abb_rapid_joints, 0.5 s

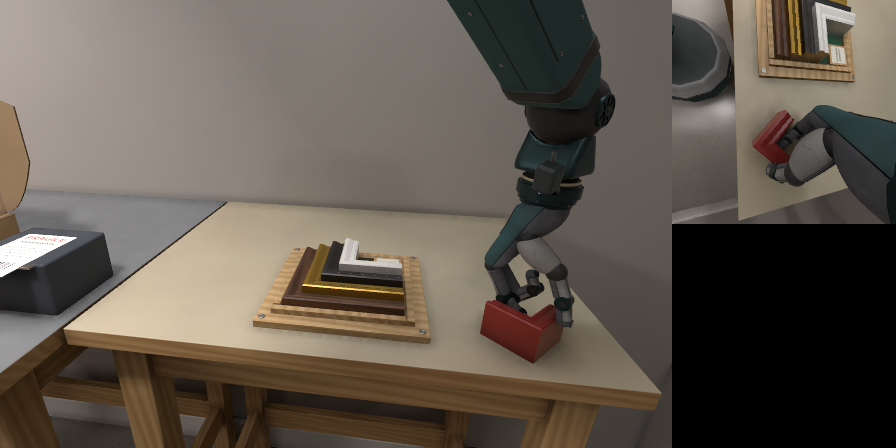R joints 39 71 54 55 -95, 527 -427 37, -34 -49 -80, 45 66 -60, 16, tips 15 25 124, 15 68 125, 7 44 69. Torso joints 730. Camera 98 -302 296, 89 28 -36, 31 -95 2
MoveAbsJ [39.3,71.2,54.3,54.5,-94.6], vmax, fine, tool0;
g_MoveTo 15.6;
Set_thumb [15.3,25.2,124.3];
Set_index [15.0,67.7,125.3];
Set_middle [6.6,43.9,69.4];
Set_torso [729.8];

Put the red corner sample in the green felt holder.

MoveAbsJ [40.3,72.6,51.4,56.1,-68.3], vmax, fine, tool0;
g_MoveTo 0.9;
Set_thumb [15.4,29.6,123.6];
Set_index [15.2,65.6,124.4];
Set_middle [6.6,43.9,69.3];
